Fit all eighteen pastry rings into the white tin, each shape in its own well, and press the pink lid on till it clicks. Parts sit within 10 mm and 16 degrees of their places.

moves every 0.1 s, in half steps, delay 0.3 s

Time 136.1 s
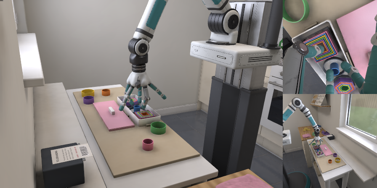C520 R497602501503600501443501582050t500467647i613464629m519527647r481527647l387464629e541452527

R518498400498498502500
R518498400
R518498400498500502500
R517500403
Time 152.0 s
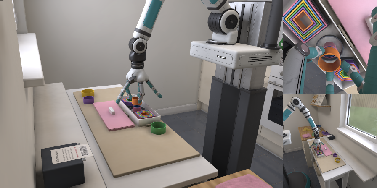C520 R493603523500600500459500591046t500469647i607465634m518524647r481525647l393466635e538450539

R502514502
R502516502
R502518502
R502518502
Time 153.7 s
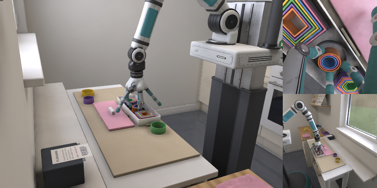C520 R493614523502600500459501591046t500469647i607465634m518525647r481526647l394466635e531458537

Rt500495500i501500499m503505500r497504500l500500501
Rt500494500i503499498m504505500r497504500l497499497
Ri504499497m503504499l495499496
Rt500498499i504499497l494498495
Ri503499498
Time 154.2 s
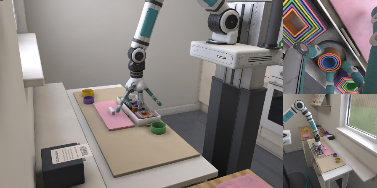C520 R493614523502600500459501591052t500466647i607465634m520527647r480528647l394465635e531458537

Ri502499498
R500484500
R500458502
R482444511500494500500l500500499
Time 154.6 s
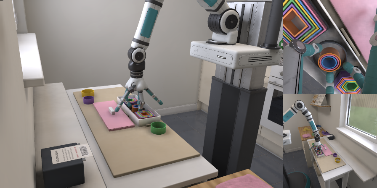C520 R493614523502600500459501591060t500462646i612464630m523530646r477531647l388464630e531458537

R448446524500484500500
R419462536500476500500l499500499
R404482542500470500500l498499498
R402496543500468500500
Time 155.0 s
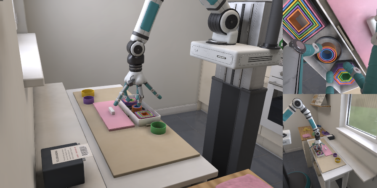C520 R490605524501600500456501590061t500462646i612463629m523531646r477531647l389464631e535453538

R402500543500466502500l496499496
R402498543500464502500
R402498543500462502500
R402498543500464502500
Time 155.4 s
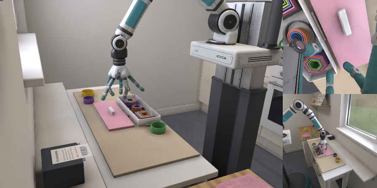C520 R470602533502600500437501578061t500462646i612463629m523531646r477531647l390464632e530456545

R404498544500466502500
R406500542500470502500
R411504541500474502500
R428512531500480502500
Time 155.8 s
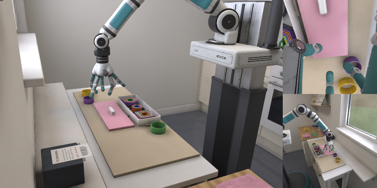C520 R448602542501600500418501558061t500462646i612463629m523531646r477531647l389464631e522466550

R454520521500490502500
R476518510500496502500
R491508505
hold
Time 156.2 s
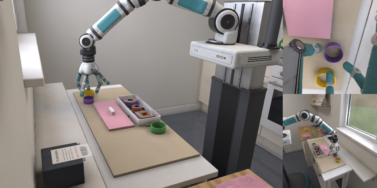C520 R431604550501600500409501542061t500462646i612463629m523531646r477531647l389464631e514480555

hold
hold
hold
R502498498
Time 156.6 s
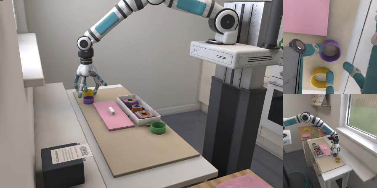C520 R429606551500600500409501542061t500462646i612463629m523531646r477531647l389464631e512485555

hold
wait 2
R502508498t500497500m501503500r499502499
R503520496
R503528496502500500500t500498500m501502500r499502500
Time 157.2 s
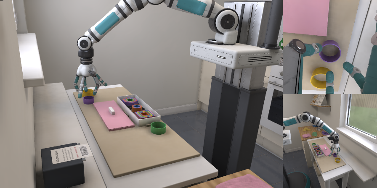C520 R429606551500600500409500542061t500462646i612463629m523531646r477531647l389464631e512485555

R502528498
R504524501
R502518500
R502510500
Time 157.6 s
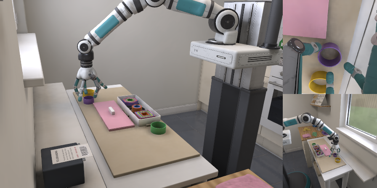C520 R429610550500600500409500542065t500459646i612463629m524533646r477533646l389464631e511487555

hold
R502498500
hold
Rt500501500m499499500r501498500l498499498
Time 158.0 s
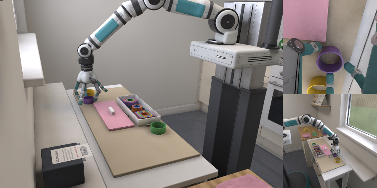C520 R429614550500600501409500542066t500459646i612463629m524533646r476533647l389464631e511490555

Rt500504500m497496500r503496500
Rr503496500
Rt500504500m497496500r503496500
Rt500504500m497496500r503496500
Rt500504500m497496500r503496500
Rt500499500m499499500r500499500
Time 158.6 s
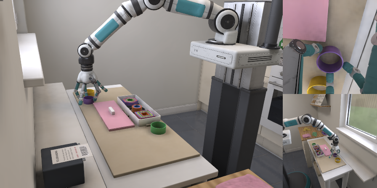C520 R429614550500600501409500542059t500462646i612463629m522530646r478530647l389464631e511490555

Rt500501499i499501501r501498499l499500499
R502494500i497501503l501500500
R502474500t500503499i497501503m499499499l501500501
R504448501i496501503
R515428496500504502500i497501503
